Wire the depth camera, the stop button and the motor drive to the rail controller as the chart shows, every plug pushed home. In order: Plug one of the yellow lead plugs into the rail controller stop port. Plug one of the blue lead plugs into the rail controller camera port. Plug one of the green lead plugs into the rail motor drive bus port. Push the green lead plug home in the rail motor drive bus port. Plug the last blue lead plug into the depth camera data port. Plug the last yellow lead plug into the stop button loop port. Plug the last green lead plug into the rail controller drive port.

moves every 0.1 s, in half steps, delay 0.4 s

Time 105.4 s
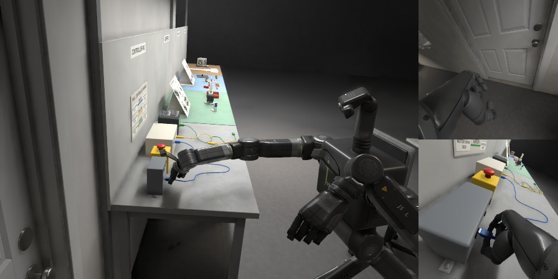C522 R464679552465593506503495600006t519531607i519561609m507545563r490543556l478542551e550637561 L557623396476595518573505568014t517474606i517432608m506457574r490460566l478461559e639626368

R521504503500494521500i499503499m500498507r500499505l501498506
R516502501501496517500m500500506r500499503
R510502501m500501504r500500502
R504502501499500504500m500501503r500500502l500500502
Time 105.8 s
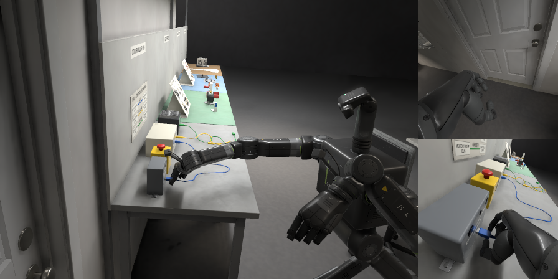C522 R466679552455589505501495600012t518527607i518566608m507543567r490541559l478540553e551639571 L557623396476595518573505568014t517474606i517432608m506457574r490460566l478461559e639626368

Rr500500502l500500502
Rr500500502
Rr500500502l500500501
hold
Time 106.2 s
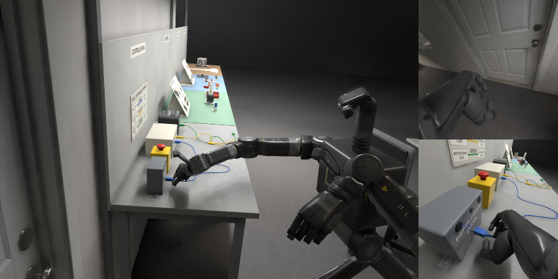C522 R468679552448585504500495600013t518527607i517566608m507543573r490541563l479539558e552640576 L557623396476595518573505568014t517474606i517432608m506457574r490460566l478461559e639626368

Rr500499501
hold
R503500500t500505500i501495500
hold
Ri501495500
Ri500495500
Rt500501499i500495500
